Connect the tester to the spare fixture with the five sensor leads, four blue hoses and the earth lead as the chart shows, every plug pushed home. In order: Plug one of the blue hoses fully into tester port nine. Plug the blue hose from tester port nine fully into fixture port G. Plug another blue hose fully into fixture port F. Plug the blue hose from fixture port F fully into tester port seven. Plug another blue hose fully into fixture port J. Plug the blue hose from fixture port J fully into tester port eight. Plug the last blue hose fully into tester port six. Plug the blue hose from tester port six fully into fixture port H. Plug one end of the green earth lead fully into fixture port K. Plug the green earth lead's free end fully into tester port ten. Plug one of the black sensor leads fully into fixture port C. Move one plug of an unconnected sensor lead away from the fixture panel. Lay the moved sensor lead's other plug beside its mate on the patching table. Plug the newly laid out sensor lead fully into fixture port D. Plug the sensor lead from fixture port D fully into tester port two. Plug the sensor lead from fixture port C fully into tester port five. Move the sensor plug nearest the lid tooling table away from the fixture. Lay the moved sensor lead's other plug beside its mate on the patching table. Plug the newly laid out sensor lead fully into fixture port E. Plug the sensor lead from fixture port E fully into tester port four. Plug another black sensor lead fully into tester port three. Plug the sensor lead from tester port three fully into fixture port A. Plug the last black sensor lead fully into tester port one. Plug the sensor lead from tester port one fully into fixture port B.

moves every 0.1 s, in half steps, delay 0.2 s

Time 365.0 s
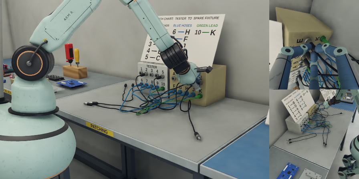C515 R561577544545559567442577472008t500485647i509506641m491505642e479472503

R495504496t500498500i513506505m486506505
R491502490i502501500m492504502
R489496489i497498498
R487490484
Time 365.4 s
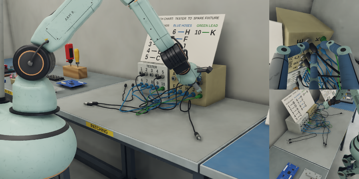C515 R561578544546558567443577472032t500478647i523513649m479511648e479471503

R480476468499502502500m499502500
R472466452497510503500m503499499
R470466441489532511500m505497498
R473476438483556521500
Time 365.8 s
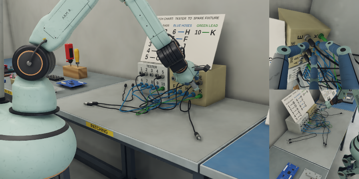C515 R557574539546559566442577473031t500478647i519511646m476514648e477469501

R479486438482570525500m503498499
R486494443484572524500
R491500447485574522500
R491506453485574522500
